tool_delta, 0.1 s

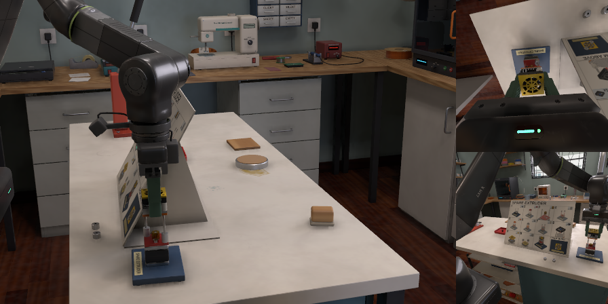R -136 395 982, 0 100 0, -16 0 99, 41. Base. Camera 519, 0 29 96, 100 2 0

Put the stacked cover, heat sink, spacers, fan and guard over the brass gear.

R500500514500500500490 B500500500
